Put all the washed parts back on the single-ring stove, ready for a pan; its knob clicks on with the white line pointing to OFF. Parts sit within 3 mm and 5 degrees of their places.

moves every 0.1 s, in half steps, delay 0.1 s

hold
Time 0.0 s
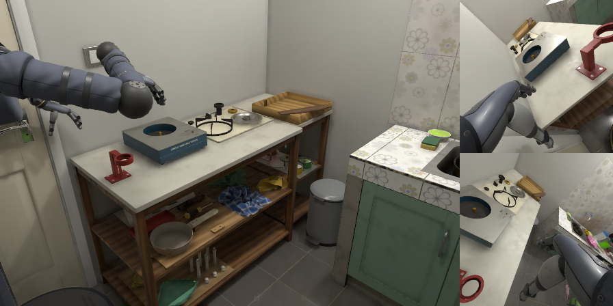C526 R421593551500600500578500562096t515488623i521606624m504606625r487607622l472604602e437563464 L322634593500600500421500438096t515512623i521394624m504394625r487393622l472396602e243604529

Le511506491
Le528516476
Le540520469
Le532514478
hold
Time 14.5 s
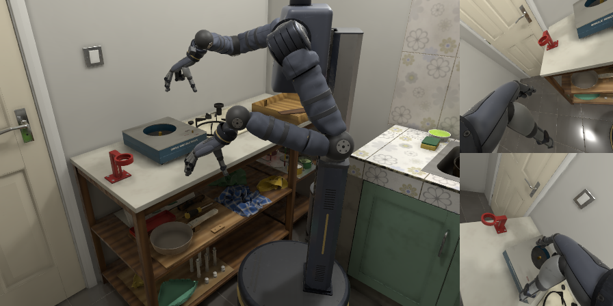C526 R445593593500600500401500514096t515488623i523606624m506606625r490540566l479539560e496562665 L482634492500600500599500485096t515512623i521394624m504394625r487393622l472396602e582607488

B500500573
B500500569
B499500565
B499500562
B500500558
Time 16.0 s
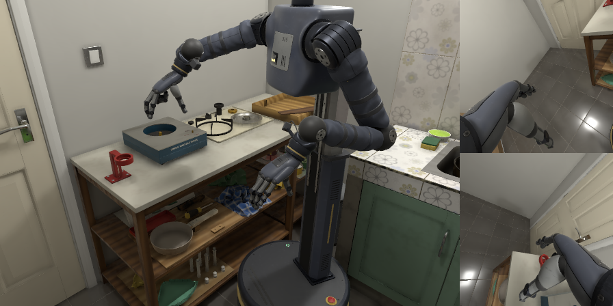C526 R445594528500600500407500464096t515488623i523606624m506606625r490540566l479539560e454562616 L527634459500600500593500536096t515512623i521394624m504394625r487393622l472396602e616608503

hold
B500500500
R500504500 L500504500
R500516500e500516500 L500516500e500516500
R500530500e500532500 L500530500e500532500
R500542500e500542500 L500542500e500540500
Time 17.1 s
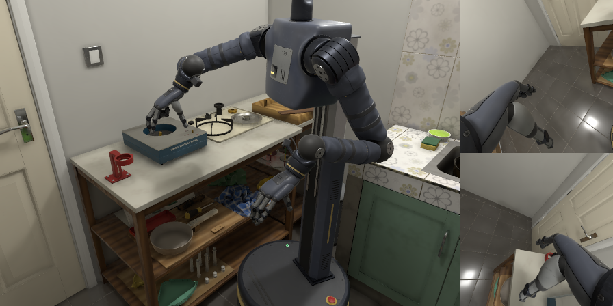C526 R444609528500600500407500464096t515488623i523606624m506606625r490540566l479539560e455578616 L527649458500600500593500536096t515512623i521394624m504394625r487393622l472396602e616622504

R500536500e500538500 L500536502e500540500
R500538500e500540500 L500538502e500540500
R500538500e500540500 L500540500e500540500
R500538500e500540500 L502538500e500540498
R500530500e498536498 L500528500e498542496
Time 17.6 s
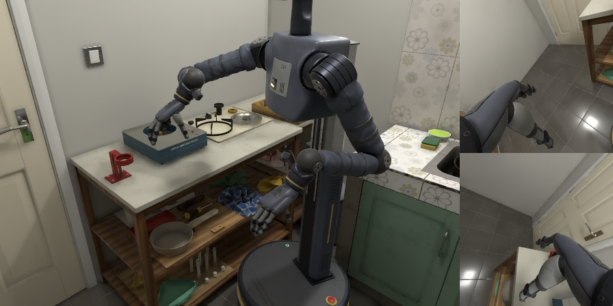C526 R444619528500600500407500464096t515488623i523606624m506606625r490540566l479539560e455589616 L527660459500600500593500536096t515512623i521394624m504394625r487393622l472396602e616633504

R500516500e498522498 L500516500e498530496
hold
hold
hold
hold
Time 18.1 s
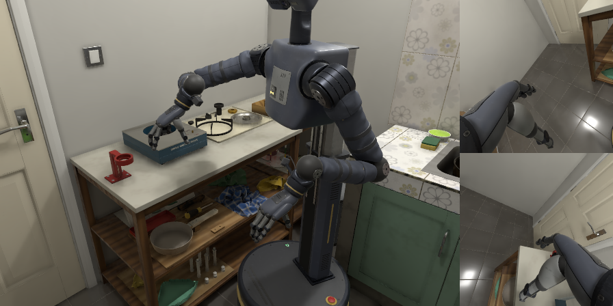C526 R444622528500600500407500464096t515488623i523606624m506606625r490540566l479539560e454591616 L527663459500600500593500536096t515512623i521394624m504394625r487393622l472396602e616637503

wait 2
R500500498
R500498498498502498500
R500498496494502496500
R498498494492502493500
R497496490493504491500
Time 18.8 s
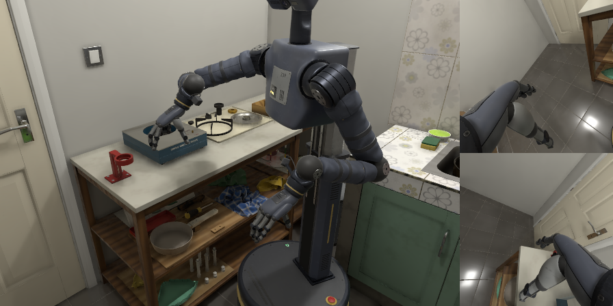C526 R445622527502600497406501465096t515488623i523606624m506606625r490540566l479539560e454592616 L527663459500600500593500536096t515512623i521394624m504394625r487393622l472396602e616637503

R497494488491506491500e504514496
R497494488487506489500
R497492486485506487500
R495490486485506485500
R493490484483508483500e506518500
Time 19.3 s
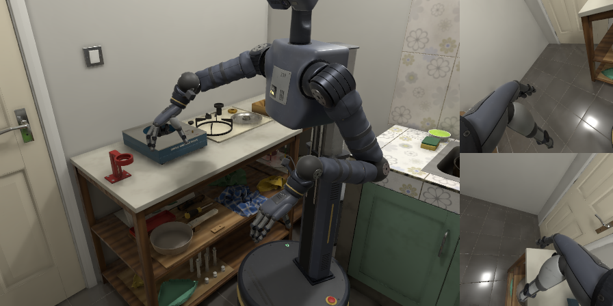C526 R444620523512598486405507469096t515488623i523606624m506606625r490540566l479539560e455595616 L527663459500600500593500536096t515512623i521394624m504394625r487393622l472396602e616637504

R491488481479510481500e510526501
R491486483477510478500e510524503
R491484483476510476500e510522505
R493484484472512472500e512524507
R495482484468512468500e514526507
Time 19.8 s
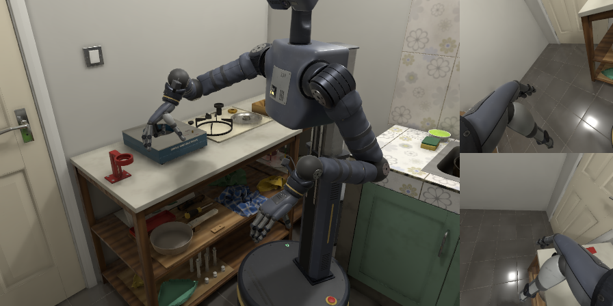C526 R442617518527590467405519474096t515488623i523606624m506606625r490540566l479539560e457600616 L527663459500600500593500536096t515512623i521394624m504394625r487393622l472396602e616637503

R499482486466512462500e517530509
R509484489467510456500e517530511
R519486489469506456500e517528513
R526486494473504456500e517524515
R534486496475502454500e517522517
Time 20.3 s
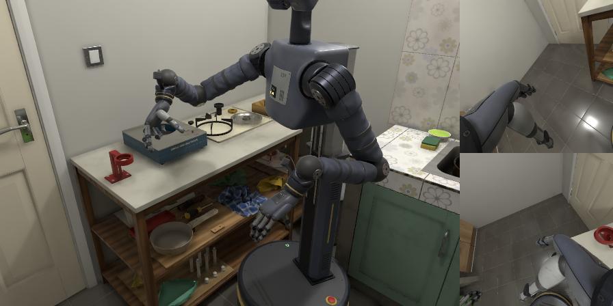C526 R445610513554557438417548473096t515488623i523606624m506606625r490540566l479539560e463609620 L527663459500600500593500536096t515512623i521394624m504394625r487393622l472396602e616637503

R542486499475498452500e517520519
R548484501477496452500e519520523
R550480503479496453500e517516521
R552478505479494451500e517516521
R550474507481494447500e519516521
